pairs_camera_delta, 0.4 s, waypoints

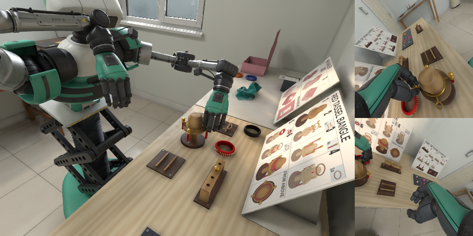R -167 -53 576, -6 84 54, 56 48 -67, 23, tips 15 28 125, 21 66 125, 4 66 125, -13 67 122, -28 68 109. L 112 32 716, -10 83 54, 32 -49 81, 6, tips 15 -36 125, 22 -56 126, 4 -58 125, -12 -51 122, -28 -53 109. Base. Camera 503, 6 -84 -55

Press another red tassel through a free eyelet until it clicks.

R: position x=+0 y=+0 z=+0 grip=+1 thumb thumb_x=+0 thumb_y=+0 thumb_z=+0 index index_x=+0 index_y=+0 index_z=+0 middle middle_x=+0 middle_y=+0 middle_z=+0 ring ring_x=+0 ring_y=+0 ring_z=+0 little little_x=+0 little_y=+0 little_z=+0 | L: position x=+2 y=-12 z=-10 rotation rx=+0.1 ry=-1.2 rz=-0.8 grip=+6 thumb thumb_x=+0 thumb_y=+3 thumb_z=-1 index index_x=+0 index_y=-4 index_z=+0 middle middle_x=+0 middle_y=-4 middle_z=+0 ring ring_x=+0 ring_y=-5 ring_z=+0 little little_x=+0 little_y=-5 little_z=+0
